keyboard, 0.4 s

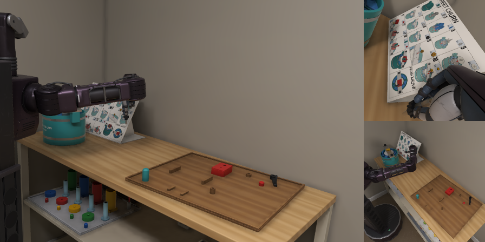R -257 370 1709, 1 100 1, -23 -1 97, 5, tips 12 29 104, 20 45 105, 5 48 105, -9 36 47, -18 35 43. Base. Camera 547, 2 22 97, 100 -7 0

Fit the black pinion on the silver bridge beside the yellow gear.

> a111 r39 w8 i1 e13 x5 thumb 1 0 1
